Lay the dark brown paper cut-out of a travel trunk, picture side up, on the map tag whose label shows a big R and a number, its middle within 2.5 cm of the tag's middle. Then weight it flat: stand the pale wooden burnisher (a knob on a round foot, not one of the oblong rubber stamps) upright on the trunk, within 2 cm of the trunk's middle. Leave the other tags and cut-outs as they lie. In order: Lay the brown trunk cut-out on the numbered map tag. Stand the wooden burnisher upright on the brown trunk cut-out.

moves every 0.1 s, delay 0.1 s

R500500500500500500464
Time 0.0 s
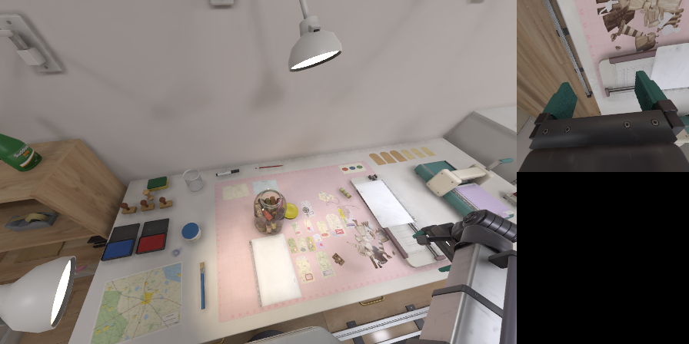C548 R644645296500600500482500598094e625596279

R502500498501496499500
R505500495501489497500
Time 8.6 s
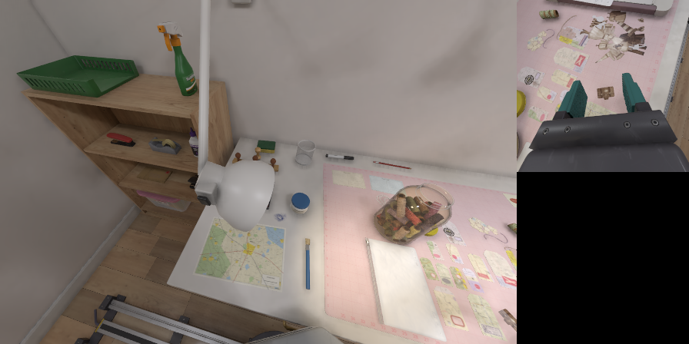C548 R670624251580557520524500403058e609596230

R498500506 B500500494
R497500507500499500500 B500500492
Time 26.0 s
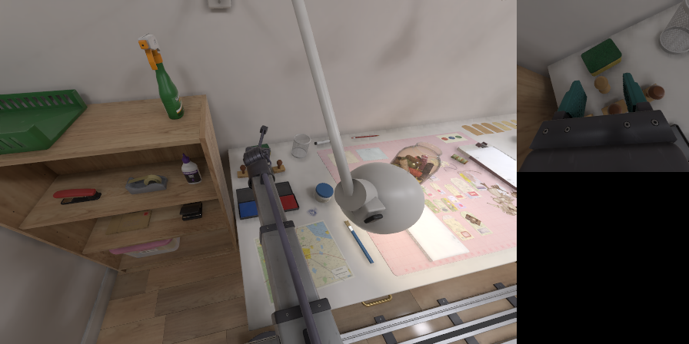C548 R503624397509557582599499489060e504596333

hold
R500500500
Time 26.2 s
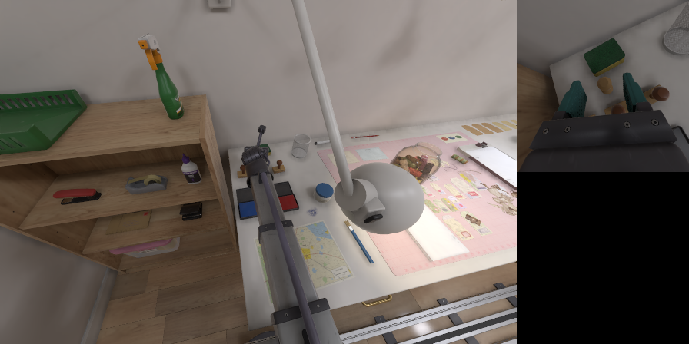C548 R502624398509557582599499490060e503596334

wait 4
R501500500
hold
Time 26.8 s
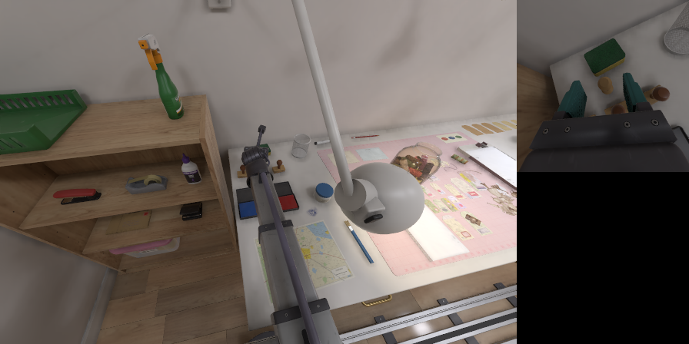C548 R502624398509557582599499490060e503596334

hold
hold
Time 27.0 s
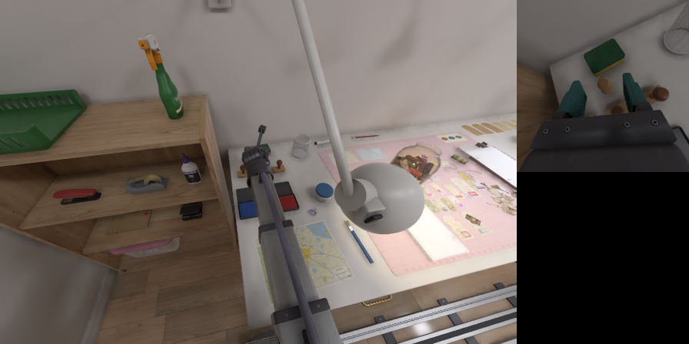C548 R502624398509557582600499490060e503596334

R500503502498500501496
R501508504495500501500
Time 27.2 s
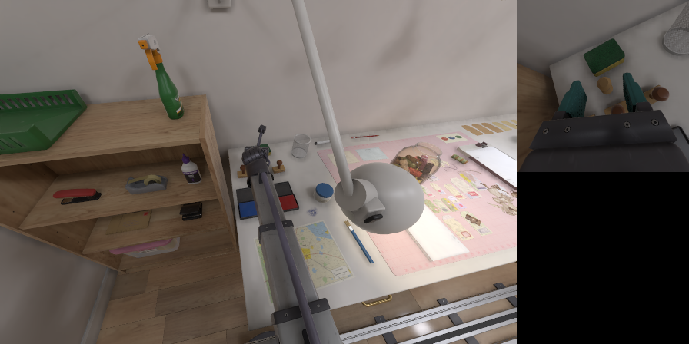C548 R502624398508557582600500490060e503596334

R502513507491500501500
R502516508488500501500
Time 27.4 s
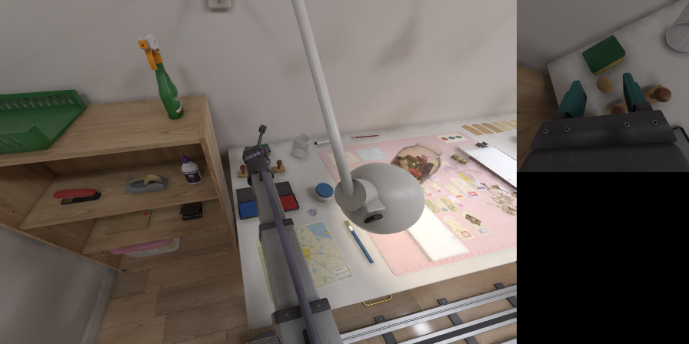C548 R502626399508561579600500490056e503596335

R502519508485500501500
R502519507484500501500
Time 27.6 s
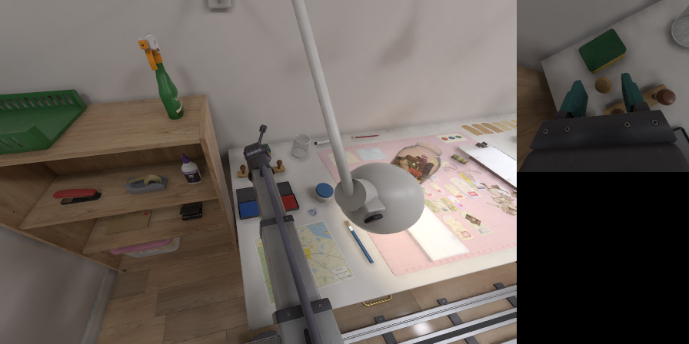C548 R503630401507568573600500490056e503596340

R502516506485500502500
R501514505487500502500
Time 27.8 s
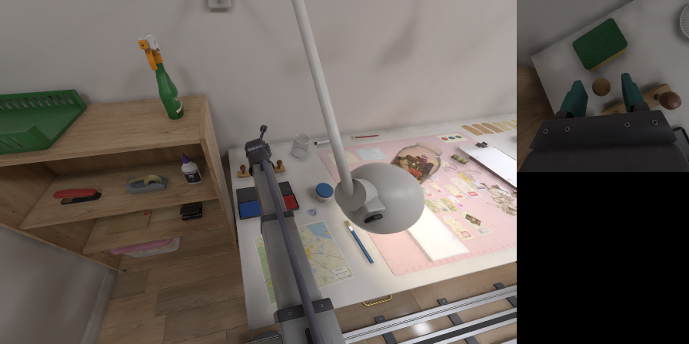C548 R503634402507576564600499490056e504596345

R501511503489500501500
R501509502492500501500
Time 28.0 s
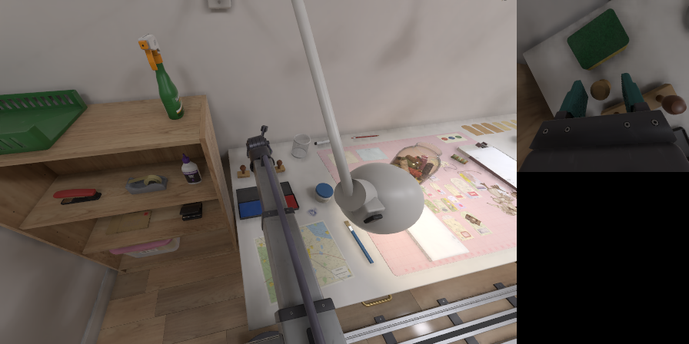C548 R503636403506582557600500490056e505596350

R501505501494500500500
R500503501496500500500
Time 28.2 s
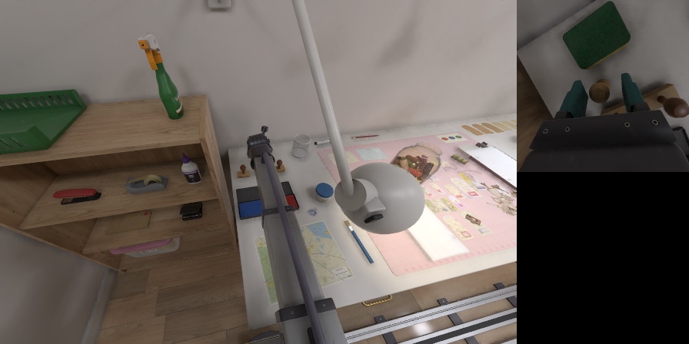C548 R504638404505585553600500490056e505596353

hold
hold
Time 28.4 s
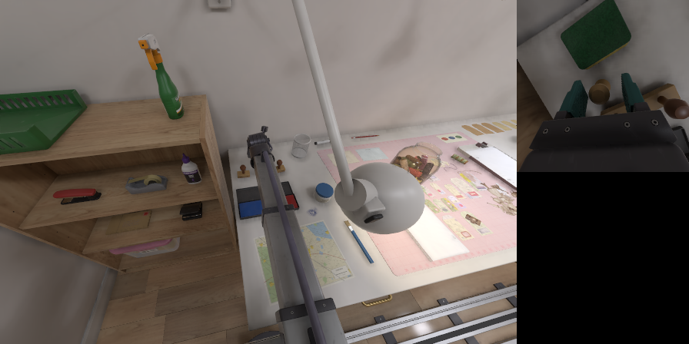C548 R503638404505586551600500490056e505596354

hold
R500500500500500500460
R500500500500500500460
R500500500500500500460
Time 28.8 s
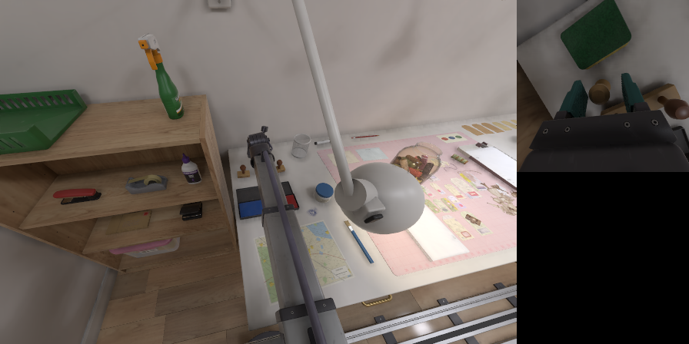C548 R503638404505586551600500490056e505596355

R500500500500500500460
R500500500500500500460
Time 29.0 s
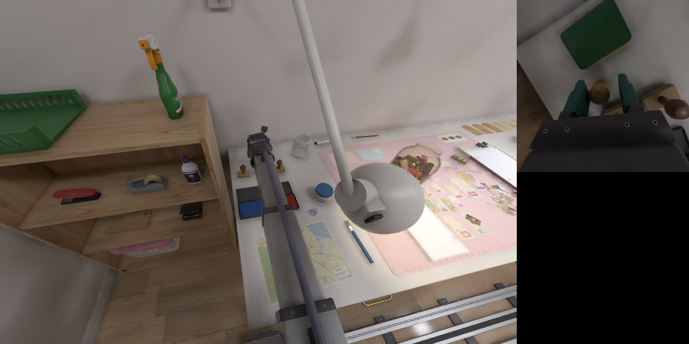C548 R503638404505586551600500490043e505596355

R500500500500500500466
hold
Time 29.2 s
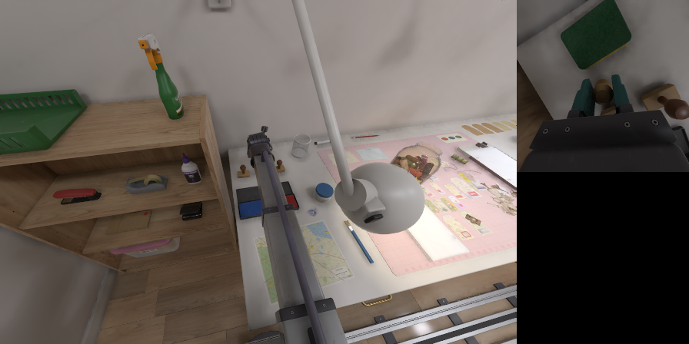C548 R503638404505586551600500490029e505596355

hold
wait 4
R501498501503500500500
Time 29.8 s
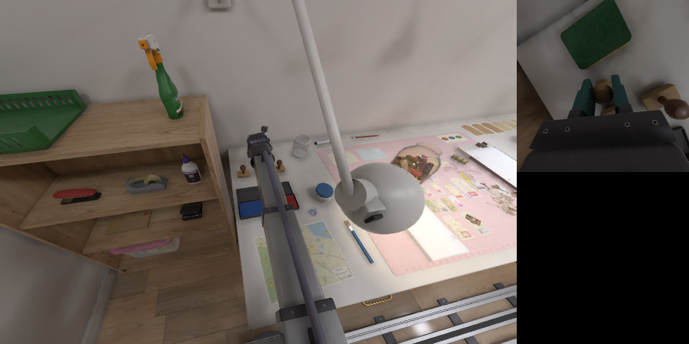C548 R503638404505586551600500490028e505596355

R503494502506501499500
R511489503511502499500
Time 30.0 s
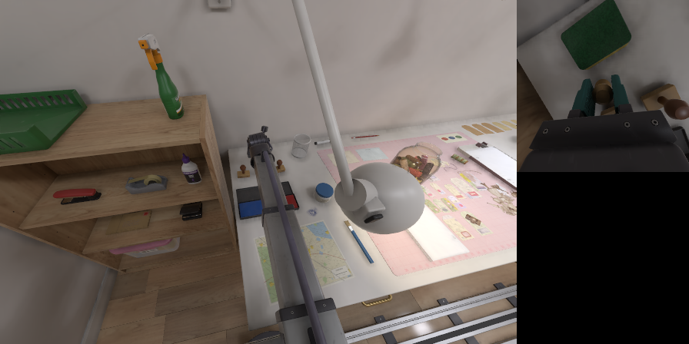C548 R504638404505585552600500490028e505596354

R521485505514503498500
R535484506515505498500
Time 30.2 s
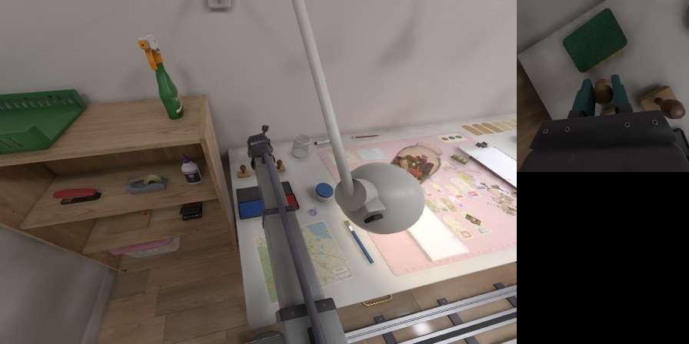C548 R506636405507581558599500489028e506596352

R547484506514507498500
R554486502511509498500
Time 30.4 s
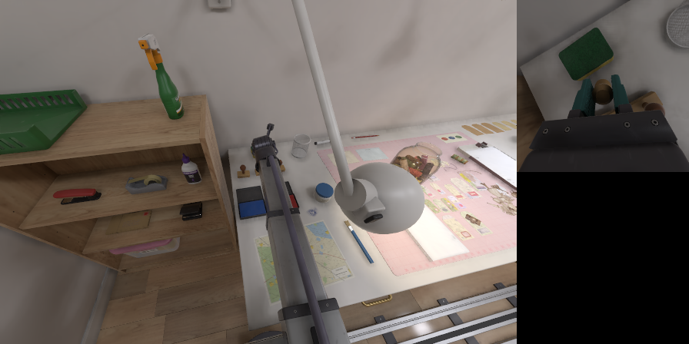C548 R512633406510575566599500485028e511596349

R554489497508509498500
R554492491506509498500
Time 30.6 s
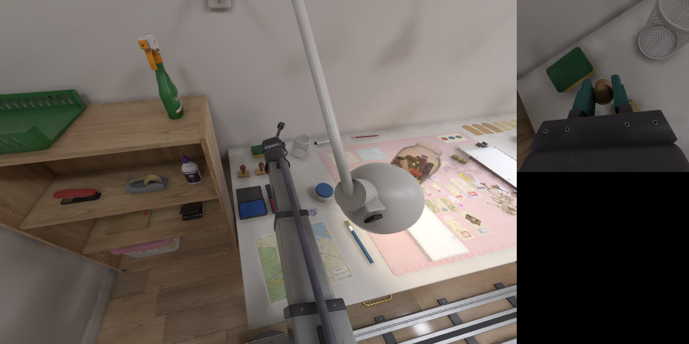C548 R524630407515569571598500479028e519596347

R554495486504509499500
R554497482502509499500
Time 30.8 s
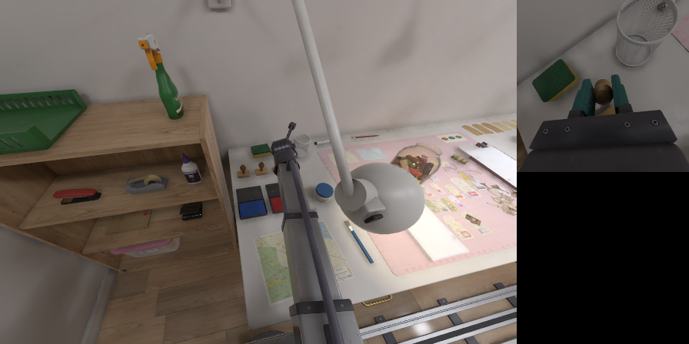C548 R535628405520565573596500473028e526596344

R552498479501509499500
R551499478500509499500
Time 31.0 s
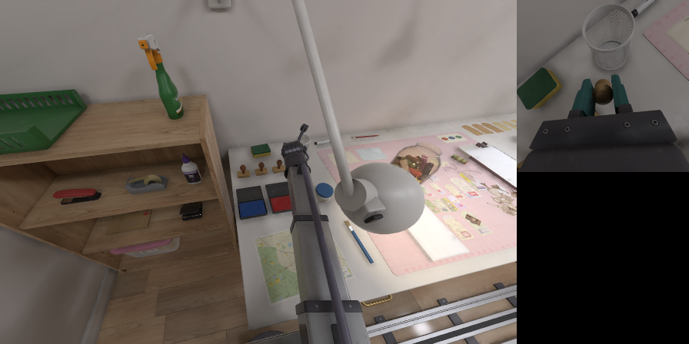C548 R547627401525564573594500467028e534596341

R551500477500509500500
R551500476500509500500
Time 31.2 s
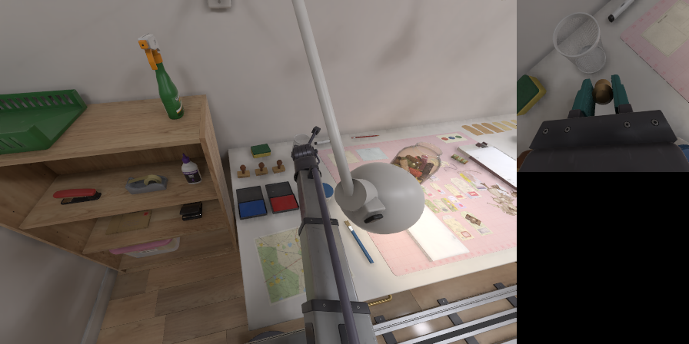C548 R558627396530563571592500461028e541596337

R550499475500509500500
R549500474500509499500
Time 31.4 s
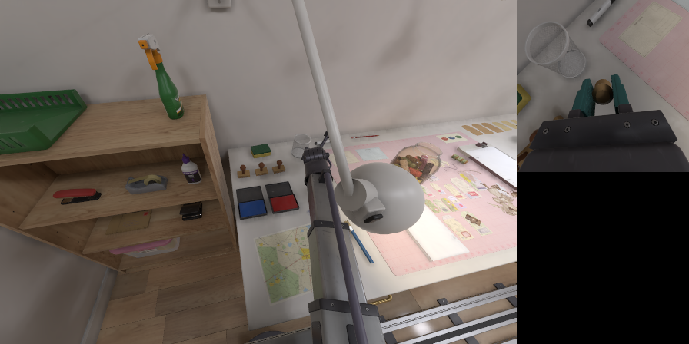C548 R569627391535563569589500455028e549596333

R549500473500510500500
R548500472500510500500
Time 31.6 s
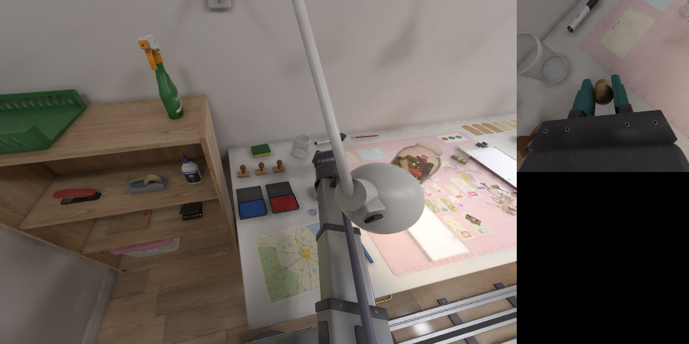C548 R580627386539563567586500449028e556596328

R547500471500509500500
R546500470499509500500
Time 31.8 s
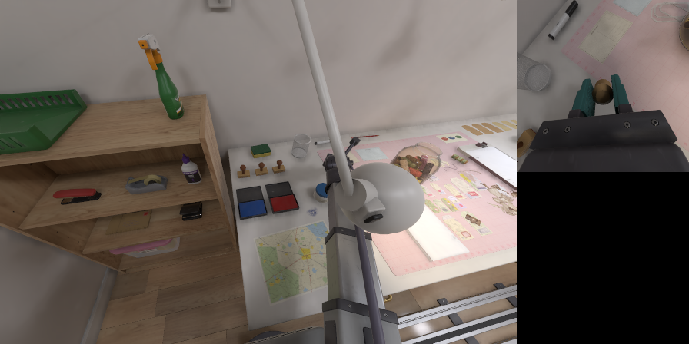C548 R590627379544563564582501443028e563596324

R546500468499510499500
R546500467500510499500
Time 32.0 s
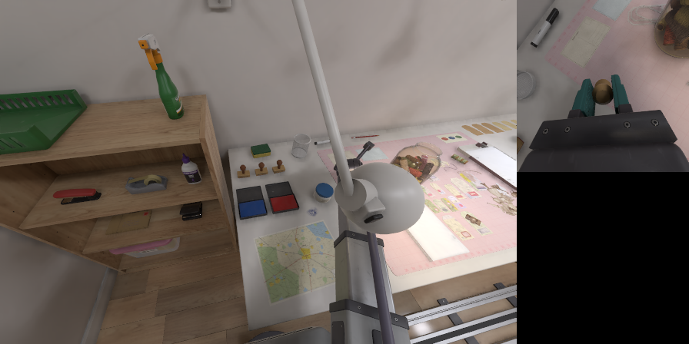C548 R600627373548563561579501438028e569596319

R544501466500509500500
R543501465500509500500
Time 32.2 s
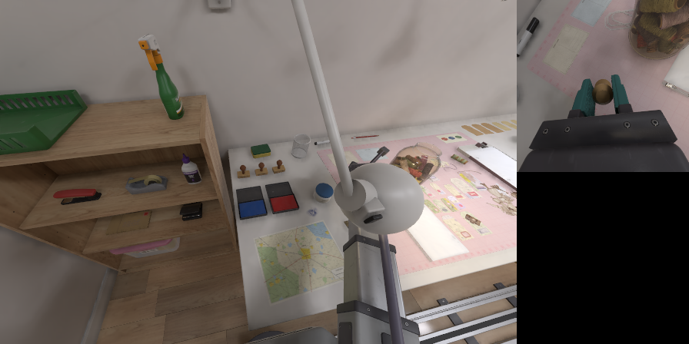C548 R610627366552563557574500433028e576596314

R543500464499510500500
R543500465499510500500
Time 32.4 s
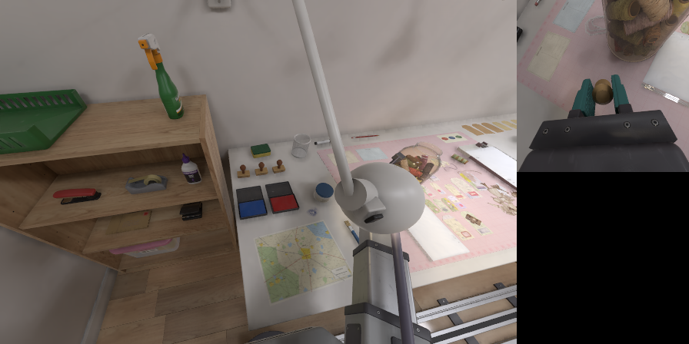C548 R619627358556563554569500428028e582596309

R544500467499510500500
R546501469499510501500
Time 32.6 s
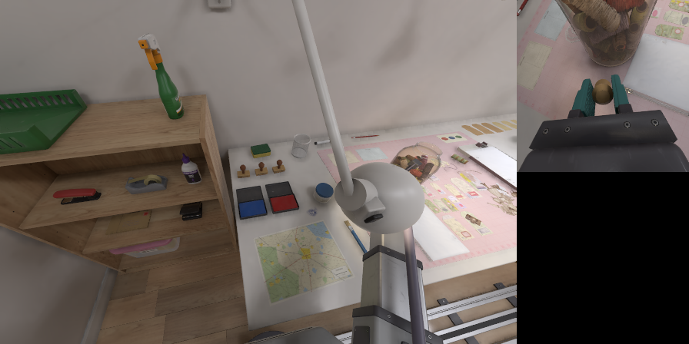C548 R628627351559563550564500423028e588596304

R548501472499510501500
R550501478499510501500
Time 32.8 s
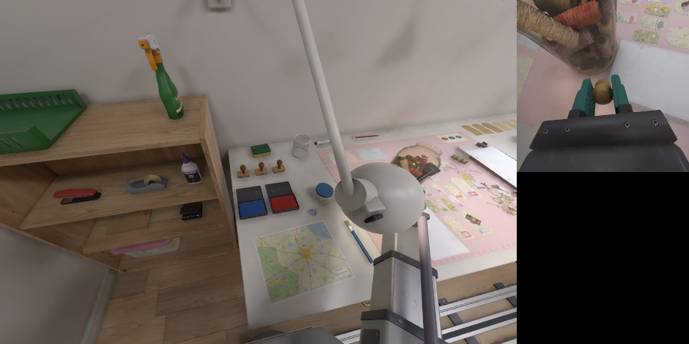C548 R638628344562564545558500419028e595596300

R552501483499509501500
R554502486499509502500
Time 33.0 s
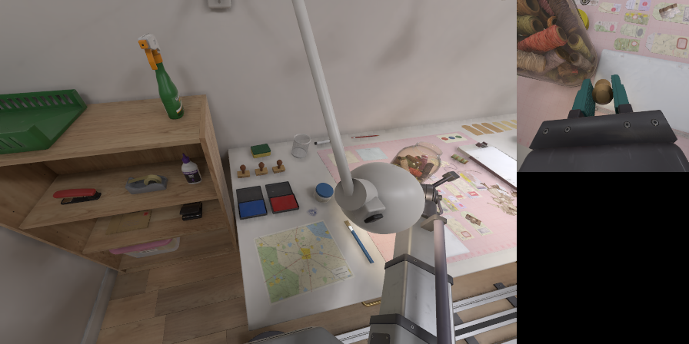C548 R649628339565565540552500415028e603596298

R554502488499508502500
R553502489498508502500
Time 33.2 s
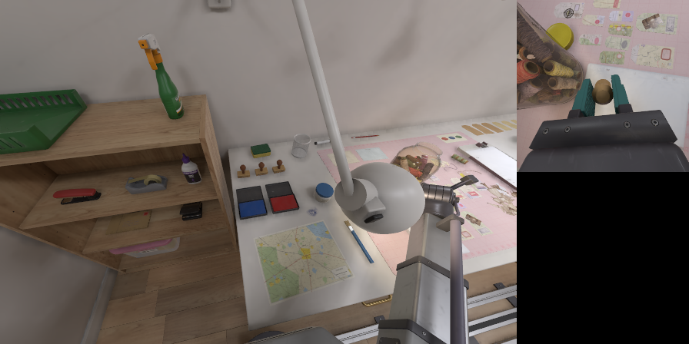C548 R661628335567566535547501412028e613596298

R552502489498507502500
R545502490499506502500
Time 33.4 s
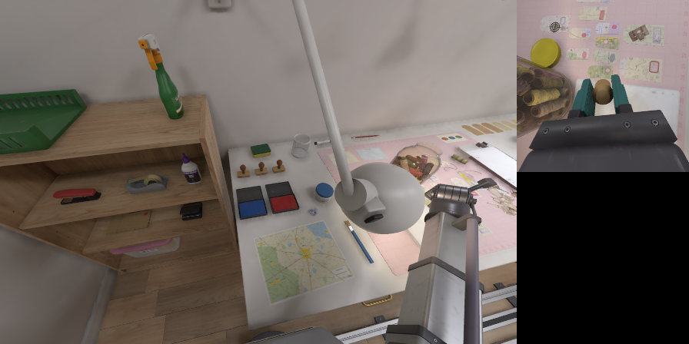C548 R672629333567567531541500409028e623596299

R536502491500505501500
R526502493500504501500
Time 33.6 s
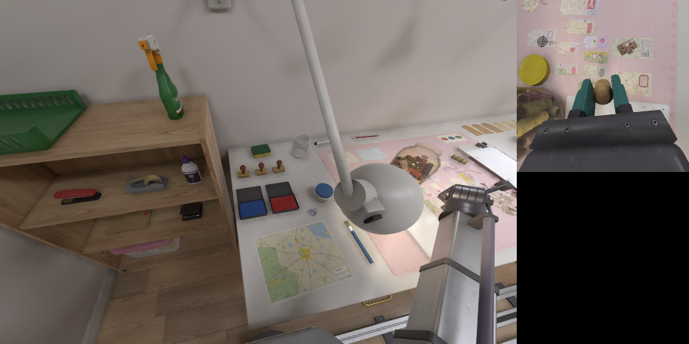C548 R682630330567569527537500407028e632596299

R516501496
R507501498500501500500
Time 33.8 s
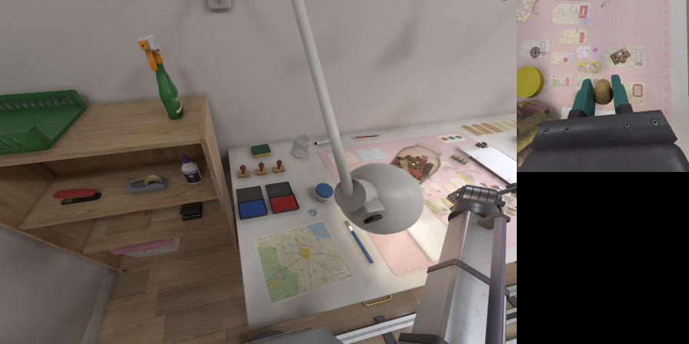C548 R688630329568569525535501406028e637596299

R502500500
hold
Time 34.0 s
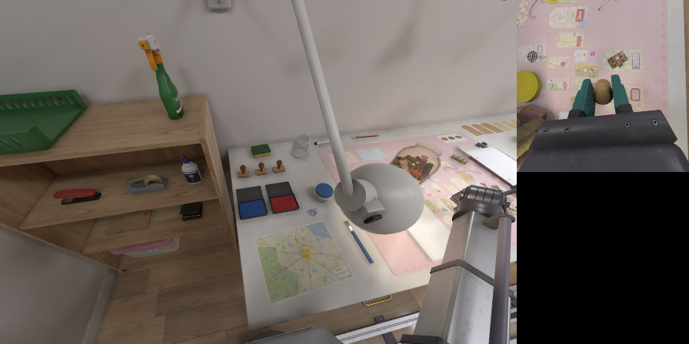C548 R690630328568569525534501406028e639596299

hold
R505500499499501500500
